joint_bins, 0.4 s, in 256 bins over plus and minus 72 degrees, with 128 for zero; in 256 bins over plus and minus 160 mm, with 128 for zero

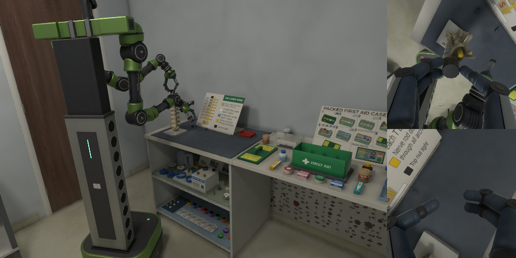R joints 26 -13 115 -3 -45 141, 451 -474 957, 14 -57 -81, -99 -6 -13, 36, tips 0 -27 129, 12 26 130, -12 27 131. L joints -43 50 69 27 -89 141, 547 -275 1164, 0 1 -100, 2 -100 -1, 27, tips 0 23 144, 12 -21 146, -12 -22 147. Torso joints 725. Base. Camera -1355 -899 1507, 92 23 -32, 22 -97 -6

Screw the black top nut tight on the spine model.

128 128 128 128 128 128 74 128 128 128 128 128 128 128 128 128 125 125 133 107 134 157 61 128 129 128 128 127 128 128 127 128 128 128 128 128
